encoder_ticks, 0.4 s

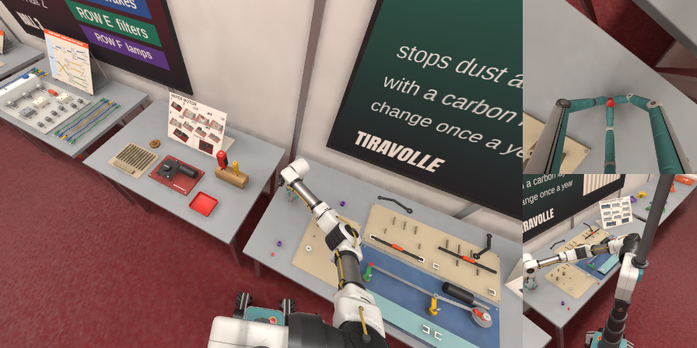R joints 56 11 -65 58 53 -86 56, 674 -85 13, -1 0 -100, 97 -26 0, 11, tips 0 -11 199, 11 7 199, -10 6 199. Torso joints 476. Base. Camera 50 6 1179, 55 7 -83, 13 -99 0
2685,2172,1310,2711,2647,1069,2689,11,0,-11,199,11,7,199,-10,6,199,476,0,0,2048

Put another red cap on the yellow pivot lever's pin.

2611,2369,1366,2995,2666,989,2776,0,0,-5,197,3,2,196,-2,2,196,476,0,0,2048
